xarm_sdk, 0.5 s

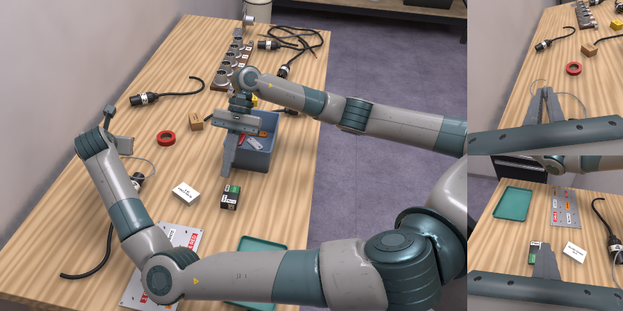R 591 202 97, -37 55 -75, 81 58 2, 0. L 864 384 111, 65 -43 -63, -61 -78 -11, 12. Base. Camera -41 691 878, 58 -47 -67, -62 -79 2
right.set_servo_cartesian([591.0, 202.5, 96.7, 178.2, -41.4, 127.0])
right.set_gripper_position(0)
left.set_servo_cartesian([863.5, 384.3, 111.1, -170.4, -50.6, -45.6])
left.set_gripper_position(81)
base.move(0.0, 0.0, 0.0)

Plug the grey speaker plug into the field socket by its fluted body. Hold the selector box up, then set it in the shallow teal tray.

right.set_servo_cartesian([588.5, 199.4, 93.2, 178.5, -41.1, 127.8])
right.set_gripper_position(343)
left.set_servo_cartesian([863.2, 383.7, 111.2, -170.3, -50.5, -45.9])
left.set_gripper_position(0)
